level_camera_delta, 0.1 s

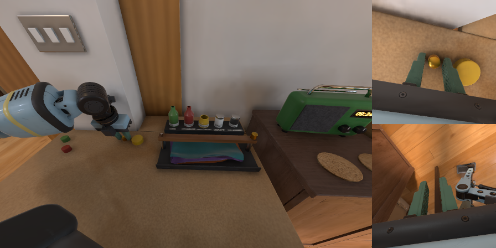R 437 316 -154, 0 100 1, -37 1 -93, 20. L -259 358 373, 0 96 27, 100 1 -4, 30. Base. Head 22 38. Camera 378, 0 62 79, 100 0 0

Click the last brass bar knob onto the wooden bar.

R500500500500500500500 L500503500500500500500 B500500500
